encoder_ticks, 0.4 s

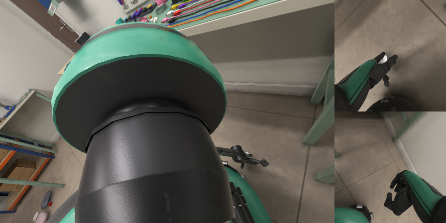R joints -5 18 -14 142 -11 -93 40, 348 -201 451, -33 1 -94, 88 -35 -31, 5, tips 18 32 106, 18 61 108, 7 44 74, -10 40 66, -21 39 60. L joints 17 10 -13 44 7 -27 59, 239 238 60, -36 -43 -83, -52 -64 56, 0, tips 69 -88 86, 34 -146 93, 5 -38 105, -23 -148 94, -49 -124 82. Torso joints 5. Base. Head 80 49. Camera 224 77 980, -28 65 -71, 84 -18 -50
1995,2256,1890,3662,1924,991,2499,5,18,32,106,18,61,108,7,44,74,-10,40,66,-21,39,60,2242,2160,1902,2544,2133,1737,2716,0,69,-88,86,34,-146,93,5,-38,105,-23,-148,94,-49,-124,82,5,0,0,2048,2954,2602

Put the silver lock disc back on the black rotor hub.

1995,2256,1890,3662,1924,992,2499,5,18,32,106,18,61,107,7,44,74,-10,40,65,-21,39,59,2287,2141,1900,2456,2122,1775,2717,0,69,-88,86,35,-146,93,5,-38,105,-23,-148,94,-49,-124,82,5,0,0,2048,2952,2602
